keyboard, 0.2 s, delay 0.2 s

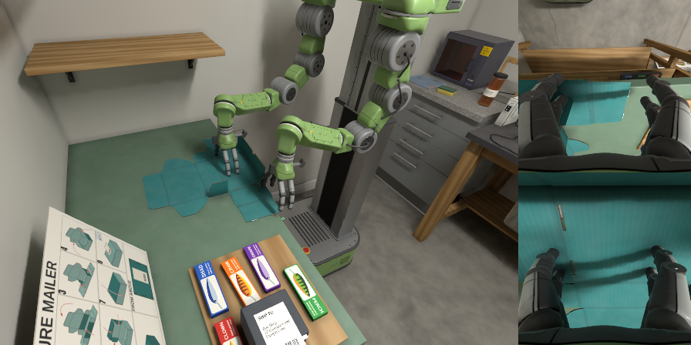R -107 716 931, -1 100 0, 43 0 -90, 126, tips 18 -75 146, 18 74 147, -18 74 147, -18 -74 147. L 91 694 720, -10 99 -13, 41 -7 -91, 120, tips 18 68 146, 18 -68 147, -18 -68 146, -18 68 146. Base. Camera 1550, 3 64 77, 100 -4 0

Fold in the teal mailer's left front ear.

R> x8 L> a21 f1 w12 i1 l3
